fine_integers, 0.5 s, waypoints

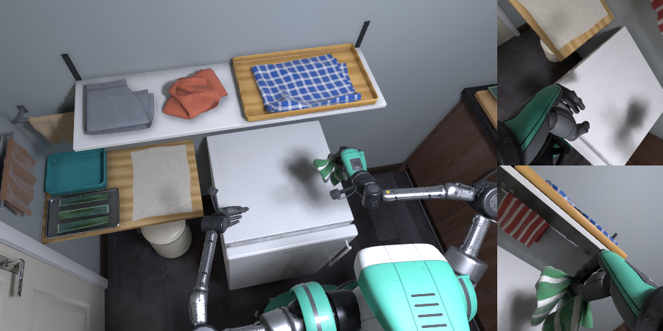R 522 -23 332, 54 -1 -84, 84 0 54, 2, tips 16 34 125, 21 51 126, 4 51 126, -13 47 122, -28 49 109. L 454 324 176, 22 -84 -49, -36 -54 76, 24, tips 15 -27 124, 21 -66 125, 4 -66 125, -12 -67 121, -27 -69 109. Base. Camera 19 432 1360, 45 -13 -88, -19 -98 4
52210,-2306,33174,18976,18904,5446,152,1604,3438,12506,2081,5097,12582,438,5082,12557,-1266,4716,12151,-2801,4875,10944,45443,32352,17571,21007,-2605,4625,2437,1517,-2692,12419,2130,-6610,12500,386,-6649,12540,-1223,-6726,12130,-2710,-6875,10928,0,0,0

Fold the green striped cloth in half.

52570,-127,27939,20267,20164,3658,0,1562,4796,12096,2027,4348,12284,444,4746,12446,-1237,4765,12119,-2793,4872,10944,45456,32365,17595,21006,-2610,4628,2440,1513,-2696,12420,2133,-6690,12582,388,-6654,12563,-1221,-6732,12127,-2703,-6888,10927,-6,-16,-1
